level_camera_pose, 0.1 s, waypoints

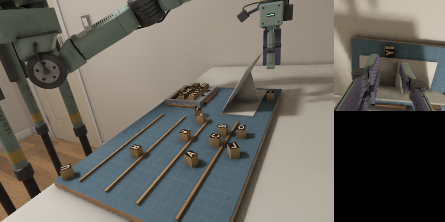R 267 160 624, 0 100 0, -44 0 -90, 30. Base. Camera 295, -6 39 92, 99 16 0
R567540406500600500456500410030 B500500500

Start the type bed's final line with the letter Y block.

R567548406499600500456500410030 B501500500
